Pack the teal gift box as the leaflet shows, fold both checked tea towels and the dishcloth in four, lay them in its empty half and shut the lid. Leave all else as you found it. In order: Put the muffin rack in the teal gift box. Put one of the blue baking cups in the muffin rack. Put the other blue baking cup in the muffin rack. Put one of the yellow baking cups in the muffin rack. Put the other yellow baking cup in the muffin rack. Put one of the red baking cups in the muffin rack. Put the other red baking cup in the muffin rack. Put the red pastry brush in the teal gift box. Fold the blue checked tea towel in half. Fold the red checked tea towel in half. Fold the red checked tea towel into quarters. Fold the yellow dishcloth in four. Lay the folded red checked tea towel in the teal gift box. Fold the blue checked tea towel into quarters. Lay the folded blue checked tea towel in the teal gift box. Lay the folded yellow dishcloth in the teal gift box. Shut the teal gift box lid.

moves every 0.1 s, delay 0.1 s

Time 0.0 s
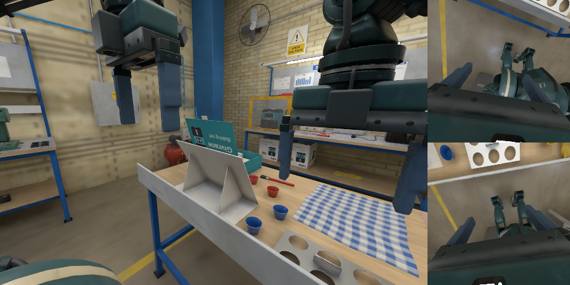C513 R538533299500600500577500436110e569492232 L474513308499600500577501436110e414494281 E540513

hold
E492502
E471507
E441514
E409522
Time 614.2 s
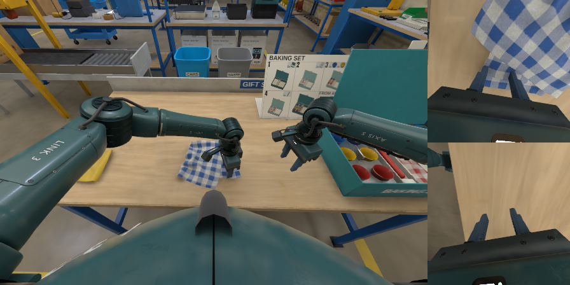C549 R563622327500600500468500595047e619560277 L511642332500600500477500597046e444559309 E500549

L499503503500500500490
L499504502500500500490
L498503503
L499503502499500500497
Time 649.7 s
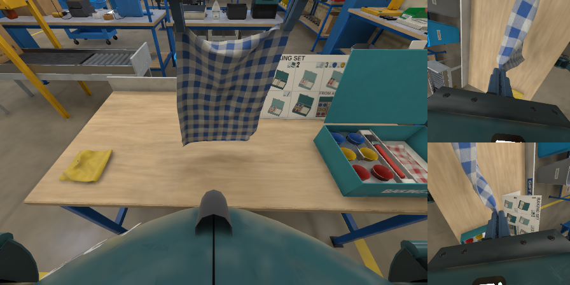C549 R541532364498592538495462592002e592518299 L478531360498592538498538408002e421504297 E500549

R501506527503500500500 L496509527504500500500
R501507525504500500500 L496510525504500500500
R502508521504500500500 L496511521504500500500
R501508516504500500500 L497511516504500500500
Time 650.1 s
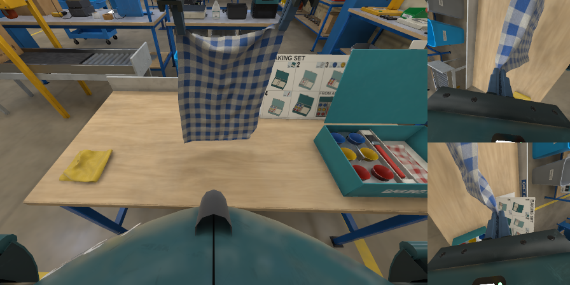C549 R542535375498591542495458591002e588519301 L476536371498591542498542409002e423507299 E500549

R501509512504500500500 L498512512504500500500
R500510506 L499512506
R500511501501500501500 L499512501
R500512497 L499513497
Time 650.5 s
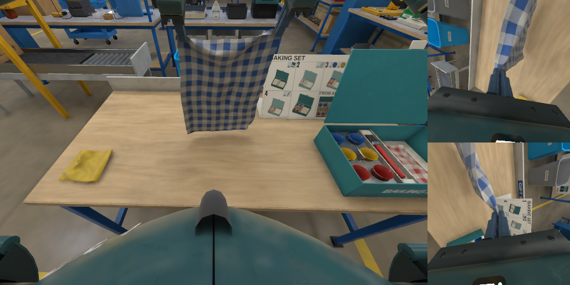C549 R542539379498589545495455589002e588521302 L475541375498589546498546411002e422510301 E500549

R500513495499500500500 L500514494499500500500
R501514493 L501514492498499500500
R501514491497500500500 L500514491497499500500
R501513488495500500500 L500513489495500500500
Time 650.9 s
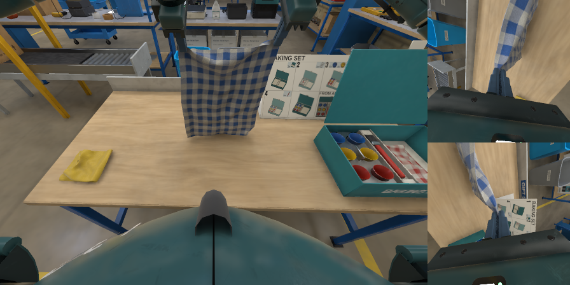C549 R542545376497590544495456589002e591524302 L475547372497590544499544410002e420512301 E500549

R500513486494500500500 L501512487494500500500
R500512484493500499500 L501511483493500500500
R501511481493500499500 L501510480492500500500
R501510478493500500500 L501510478492500500500
